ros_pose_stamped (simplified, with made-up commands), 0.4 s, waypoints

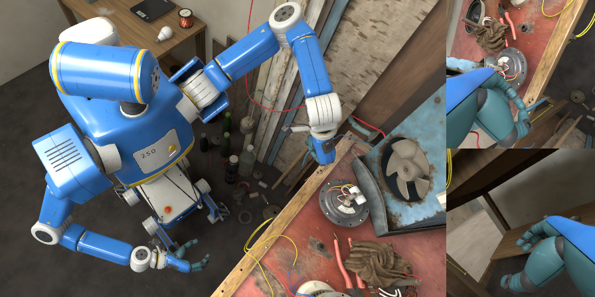R 419 -64 633, 0 94 -34, 100 0 0, 57, tips 15 11 124, 21 83 125, 4 83 125. L 460 349 1018, -33 31 -89, -92 8 37, 0, tips 17 -34 107, 19 -50 108, 7 -45 63. Base. Camera 560 -125 1740, -34 33 -88, 64 77 4
right_pose: {position: {x: 0.4186, y: -0.0643, z: 0.6333}, orientation: {x: -0.579, y: -0.580, z: -0.406, w: 0.405}}
right_gripper: {position: 0.0566}
right_thumb: {thumb_x: 0.0150, thumb_y: 0.0110, thumb_z: 0.1242}
right_index: {index_x: 0.0212, index_y: 0.0826, index_z: 0.1254}
right_middle: {middle_x: 0.0044, middle_y: 0.0826, middle_z: 0.1253}
left_pose: {position: {x: 0.4601, y: 0.3485, z: 1.0176}, orientation: {x: 0.637, y: -0.734, z: -0.234, w: 0.024}}
left_gripper: {position: 0.0000}
left_thumb: {thumb_x: 0.0174, thumb_y: -0.0343, thumb_z: 0.1069}
left_index: {index_x: 0.0192, index_y: -0.0495, index_z: 0.1084}
left_middle: {middle_x: 0.0067, middle_y: -0.0452, middle_z: 0.0626}
base: {forward: 0.0000, left: 0.0000, turn_left: 0.000}

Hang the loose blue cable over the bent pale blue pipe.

right_pose: {position: {x: 0.4185, y: -0.0641, z: 0.6334}, orientation: {x: -0.579, y: -0.580, z: -0.406, w: 0.405}}
right_gripper: {position: 0.0573}
right_thumb: {thumb_x: 0.0150, thumb_y: 0.0109, thumb_z: 0.1242}
right_index: {index_x: 0.0212, index_y: 0.0832, index_z: 0.1253}
right_middle: {middle_x: 0.0044, middle_y: 0.0834, middle_z: 0.1252}
left_pose: {position: {x: 0.4540, y: 0.4870, z: 1.0117}, orientation: {x: 0.648, y: -0.725, z: -0.233, w: 0.028}}
left_thumb: {thumb_x: 0.0184, thumb_y: -0.0393, thumb_z: 0.1040}
left_index: {index_x: 0.0213, index_y: -0.0426, index_z: 0.1035}
left_middle: {middle_x: 0.0067, middle_y: -0.0445, middle_z: 0.0633}
